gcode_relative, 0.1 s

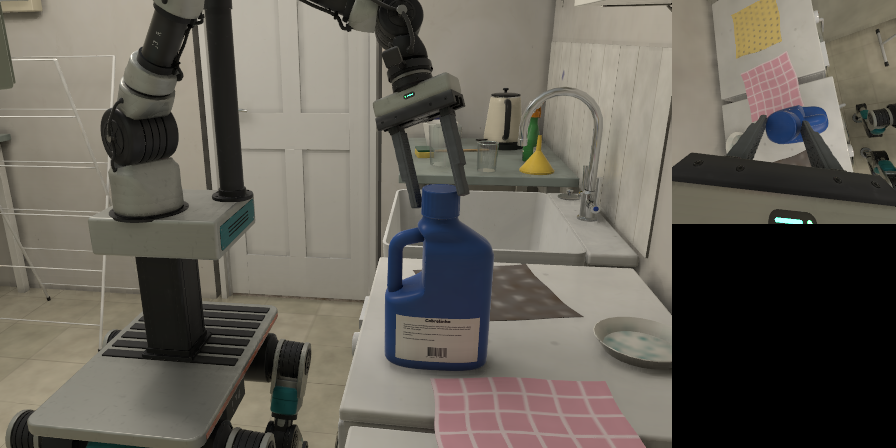R 220 578 278, 37 26 -89, -29 -88 -37, 64. Camera 1060 571 504, -94 -17 -31, -17 99 -2

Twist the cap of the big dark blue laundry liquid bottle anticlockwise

G91 G1 X-0.2 Y0.3 Z1.5 A0.0 B0.0 C5.8 S42.2
